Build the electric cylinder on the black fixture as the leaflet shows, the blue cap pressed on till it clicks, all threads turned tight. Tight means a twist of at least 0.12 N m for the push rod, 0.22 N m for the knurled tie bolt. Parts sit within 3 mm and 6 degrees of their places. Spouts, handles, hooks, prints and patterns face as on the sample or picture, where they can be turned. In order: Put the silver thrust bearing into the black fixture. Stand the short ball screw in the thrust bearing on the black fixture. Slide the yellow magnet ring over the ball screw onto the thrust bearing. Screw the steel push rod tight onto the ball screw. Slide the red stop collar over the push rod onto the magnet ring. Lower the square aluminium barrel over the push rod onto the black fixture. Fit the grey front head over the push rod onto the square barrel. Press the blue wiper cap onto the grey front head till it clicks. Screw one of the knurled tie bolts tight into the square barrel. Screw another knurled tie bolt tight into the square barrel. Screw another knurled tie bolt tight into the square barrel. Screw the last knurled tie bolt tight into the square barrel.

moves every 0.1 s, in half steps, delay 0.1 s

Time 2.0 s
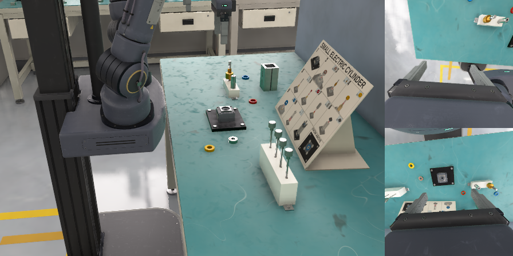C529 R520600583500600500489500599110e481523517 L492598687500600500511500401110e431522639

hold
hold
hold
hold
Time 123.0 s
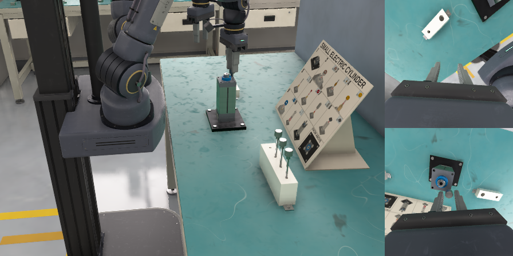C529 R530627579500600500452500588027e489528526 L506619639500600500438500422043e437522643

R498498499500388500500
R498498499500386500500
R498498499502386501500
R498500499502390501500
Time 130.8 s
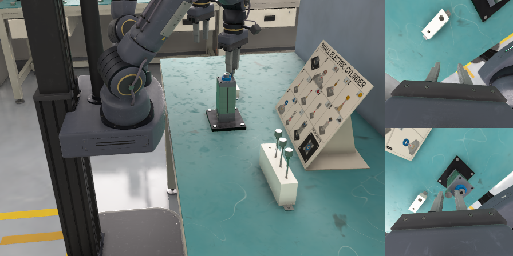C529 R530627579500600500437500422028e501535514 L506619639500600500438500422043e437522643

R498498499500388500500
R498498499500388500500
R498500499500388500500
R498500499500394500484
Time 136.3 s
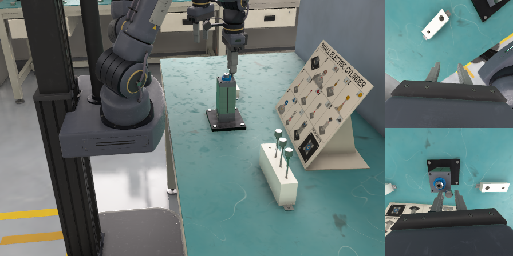C529 R530627579500600500481500598028e488528527 L506619639500600500438500422043e437522643

R497498498500390500500
R498498499500388500500
R498498499500388500500
R498500499502386501500
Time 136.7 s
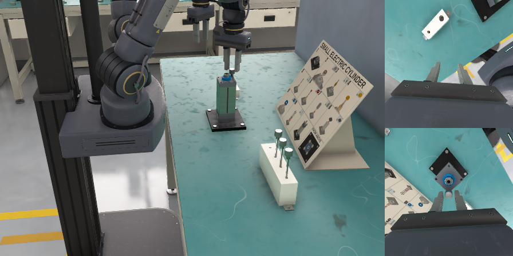C529 R530627579500600500410500544028e493530522 L506619639500600500438500422043e437522643

R498500499502386501500
R500500497500390500500
R497498498501388498500
R498498499501388498500
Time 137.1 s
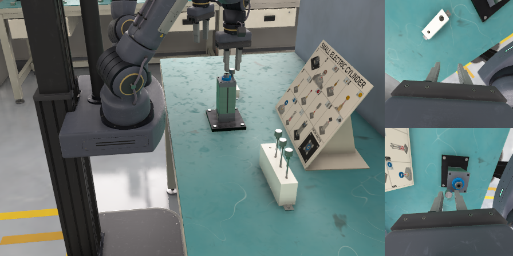C529 R530627579499600500407499463028e498533517 L506619639500600500438500422043e437522643

R498498499500386500500
R498500499500388500500
R498500499500390500500
R497498498500388500500
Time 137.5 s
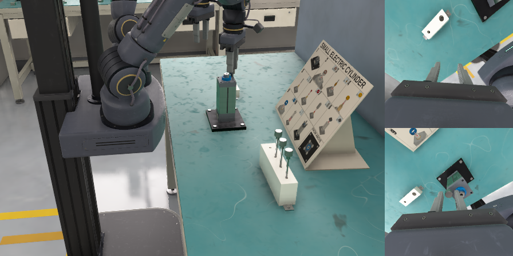C529 R530627579500600500465500406028e503536513 L506619639500600500438500422043e437522643

R497498498500390500500
R498500499500388500500
R500500497500394500484
R500498497502434501500
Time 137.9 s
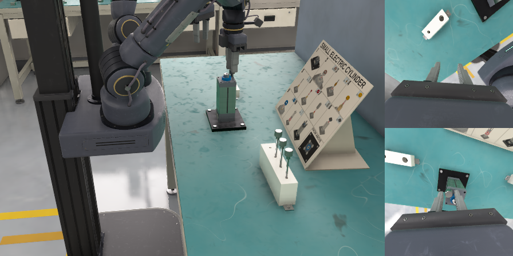C529 R530627579500600500546500411028e508541510 L506619639500600500438500422043e437522643

R498498499502474501500
hold
hold
hold
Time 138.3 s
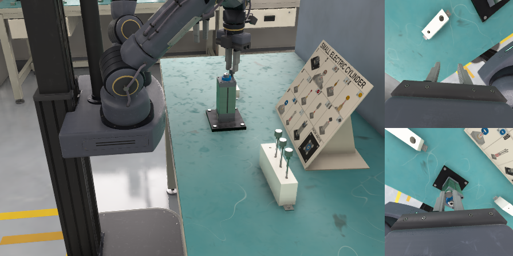C529 R530627579499600500570501429018e510542508 L506619639500600500438500422043e437522643

hold
R498500499498500499492
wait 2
R498500499500546497500
R498500499500592497500
R498500499498610499500
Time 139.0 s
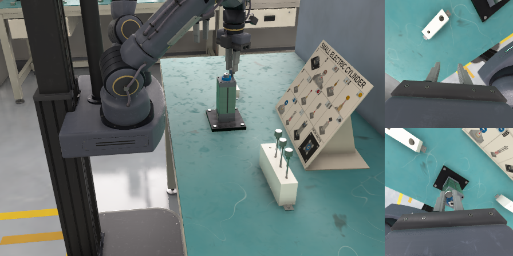C529 R530627579499600500560501420018e509542509 L506619639500600500438500422043e437522643

R500500497498612499500
R500500497498614499500
R500500497498614499500
R498500496498610499500
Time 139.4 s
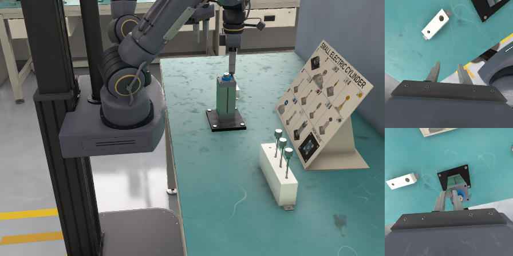C529 R530627579500600501493500400018e504537512 L506619639500600500438500422043e437522643

R498500496497612500500
R498500496499612502500
R498500496499612502500
R498500496499614502500
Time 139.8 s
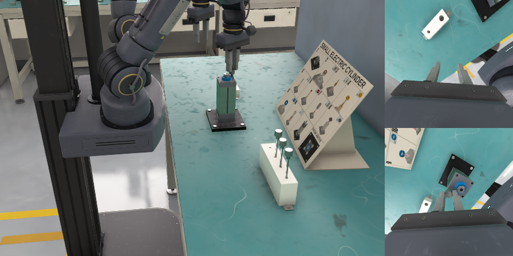C529 R530627579500600501422500438018e499533516 L506619639500600500438500422043e437522643

R498500496499614502500
R498500496499612502500
R498500496499610502500
R498500496499614502500
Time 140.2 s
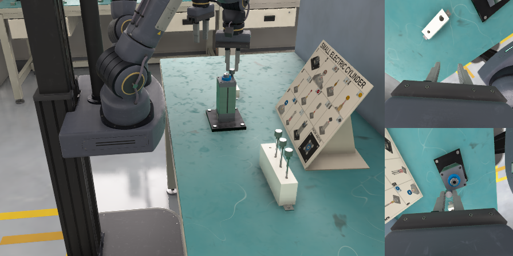C529 R531627579501600501403500526018e494530521 L506619639500600500438500422043e437522643

R497500498499612502500
R495500497500610503500
R495500497500610503500
R495500497500612503500
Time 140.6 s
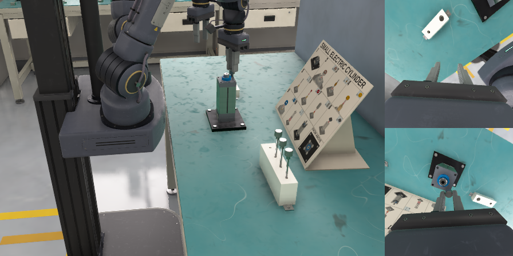C529 R531627579501600500455500589018e489528526 L506619639500600500438500422043e437522643

R495500497502614501500
R497500498500610500500
R497500498500612500500
R497500498500612500500
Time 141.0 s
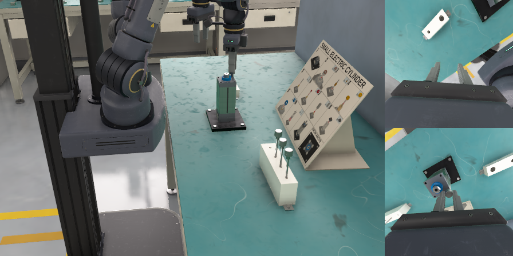C529 R531627579500600500535500594018e484527531 L506619639500600500438500422043e437522643

R496500499500610500500
R496500499500612500500
R496500499500610500500
R497500498500610500500
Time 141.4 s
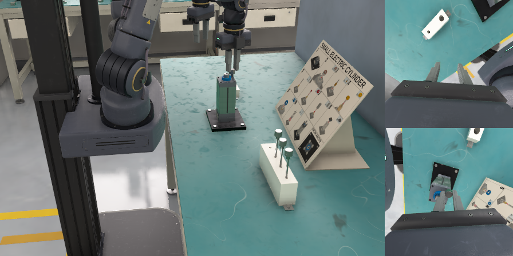C529 R531627579500600500593500536018e479526538 L506619639500600500438500422043e437522643

R497500498500604500510
R498500499500566500509
R498500499500522500500
R498498499500464500500
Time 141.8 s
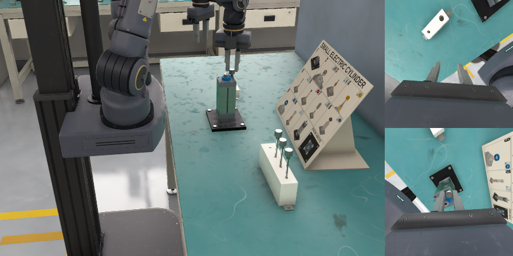C529 R530627579500600500595500469027e474527544 L506619639500600500438500422043e437522643

R498498499500420500500
R500498497501402498500
R500496497501398498500
R497496498500400500500
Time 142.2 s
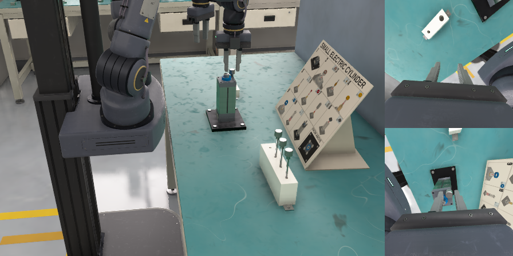C529 R530627579500600500599500515027e477526540 L506619639500600500438500422043e437522643

R497498498500398500500
R500500497500400500500
R500500497500402500500
R498498499500398500500
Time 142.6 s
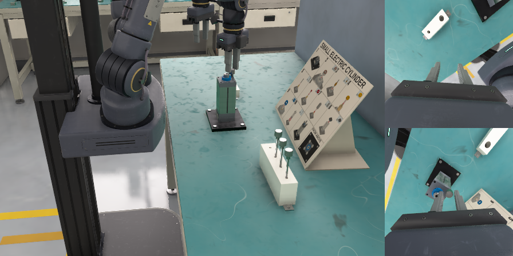C529 R530627579500600500563500578027e482526533 L506619639500600500438500422043e437522643

R498498499500398500500
R498498499500400500500
R498498499502400501500
R497500498500402500500
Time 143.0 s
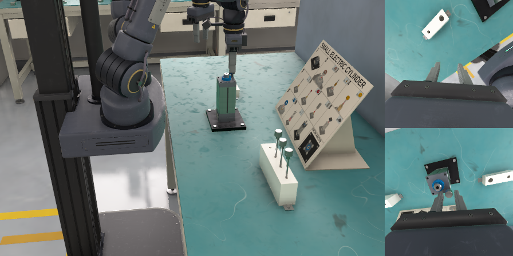C529 R530627579500600500492500600027e487527528 L506619639500600500438500422043e437522643

R497500498500404500484
R498498499500438500500
R498498499500476500500
hold
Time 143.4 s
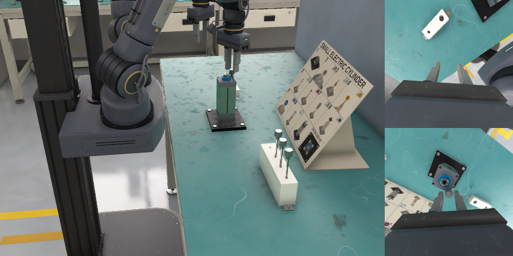C529 R530627579500600500435500576027e491529524 L506619639500600500438500422043e437522643

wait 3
R498500499500500500492
hold
hold
R498500499500540500500
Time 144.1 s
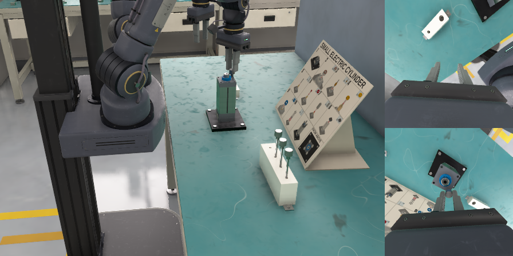C529 R530627579500600500433500575018e491529524 L506619639500600500438500422043e437522643

R498500499500582500500
R498500499500598500500
R498500499500600500500
R498500499500598500500
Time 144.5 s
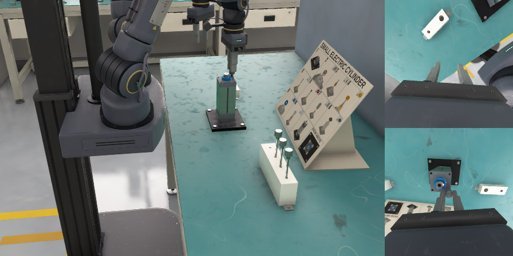C529 R530627579500600500484500599018e488528527 L506619639500600500438500422043e437522643

R498500499500598500500
R500500497500598500500
R500500497500598500500
R498500496500600500500
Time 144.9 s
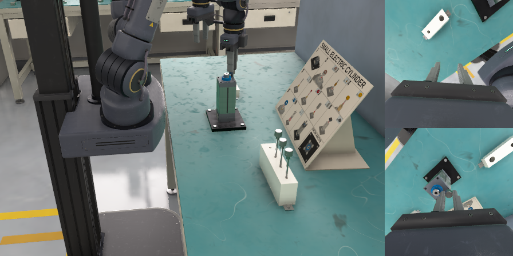C529 R530627579500600500554500584018e484527532 L506619639500600500438500422043e437522643

R498500496500600500500
R498500496498598499500
R498500496498590499500
R498500496500556500500
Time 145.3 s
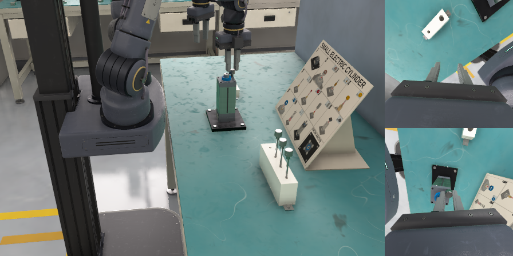C529 R530627579500600500597500526018e479526538 L506619639500600500438500422043e437522643

R498498499500492500500
hold
R498498499500490500500
hold
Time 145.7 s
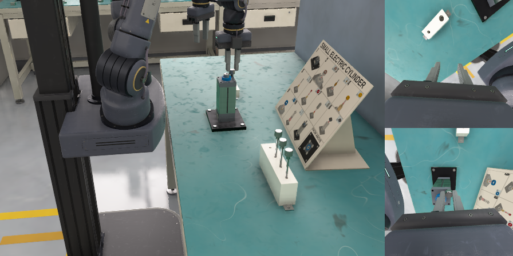C529 R530627579500600500598500521018e478526539 L506619639500600500438500422043e437522643

hold
R498498496500500500510
R498498496500500500509
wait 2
R498500499500498500500
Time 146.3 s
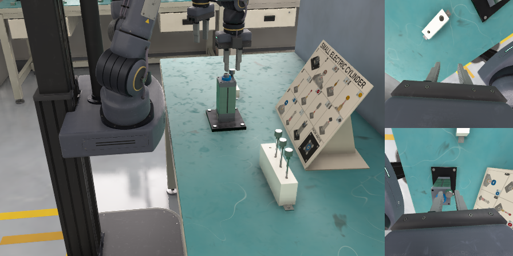C529 R530627579500600500598500521027e478526539 L506619639500600500438500422043e437522643

R498500499500474500500
R498498499500444500500
R500498497501426498500
R500498497501424498500
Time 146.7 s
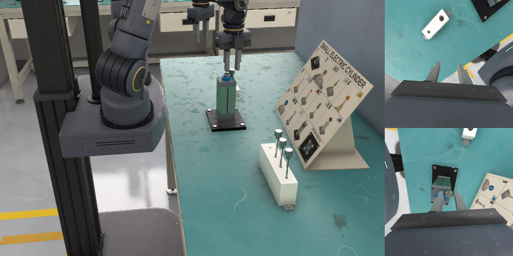C529 R530627579500600500592500540027e479526537 L506619639500600500438500422043e437522643

R498498496500424500500
R497498498500426500484
R498498499500448500500
R500500497500478500500
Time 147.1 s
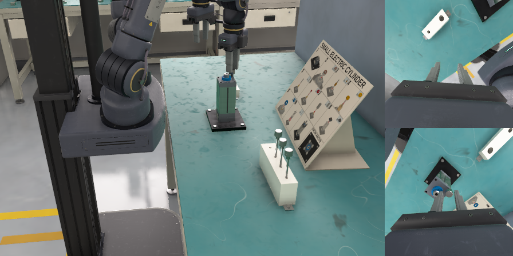C529 R530627579500600500555500583027e483526532 L506619639500600500438500422043e437522643

hold
R498500496500500500500
R497500498500500500492
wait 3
R498500496500524500500
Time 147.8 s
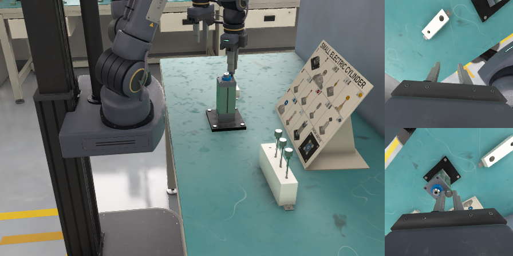C529 R531627579500600500546500589018e483526532 L506619639500600500438500422043e437522643

R498500496500546500500
R498500496500556500500
R497500498500558500500
R497500498500560500500
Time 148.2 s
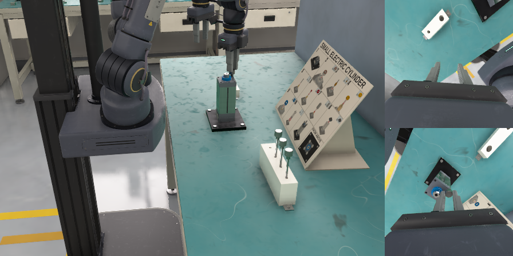C529 R531627579500600500568500573018e482526534 L506619639500600500438500422043e437522643

R497500498500562500500
R497500498500564500500
R500500497500560500500
R500500497500540500500
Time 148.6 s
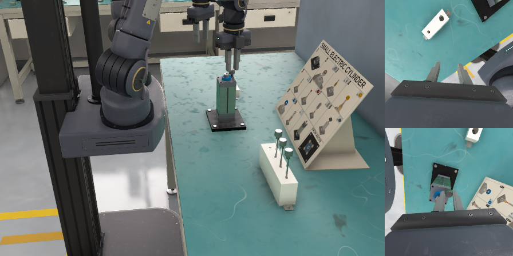C529 R530627579500600500592500539018e479526537 L506619639500600500438500422043e437522643

R498500496500518500500
hold
hold
R497500498500502500510
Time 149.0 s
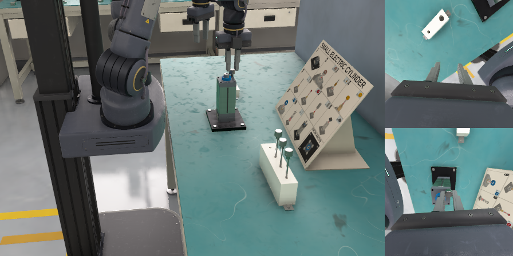C529 R531627579500600500598500522018e478526538 L506619639500600500438500422043e437522643

hold
hold
hold
hold
hold
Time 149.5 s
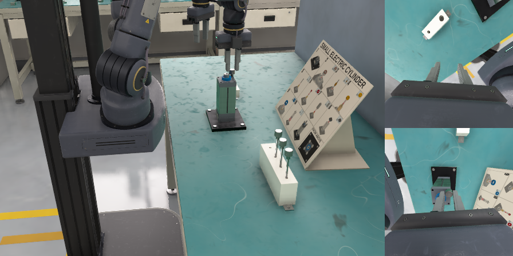C529 R530627579500600500598500521027e478526538 L506619639500600500438500422043e437522643

R500496497
R500484497500498500500
R501472496500496500508
R505464476500484500500
